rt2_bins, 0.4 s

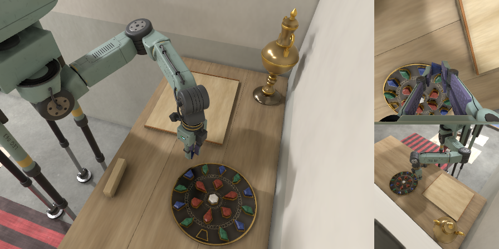R 666 109 78, -1 1 -100, 25 97 0, 21. Base. Camera 862 -341 794, -28 59 -76, 90 43 0

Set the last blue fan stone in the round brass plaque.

0 176 54 128 128 128 160 255 128 128 128
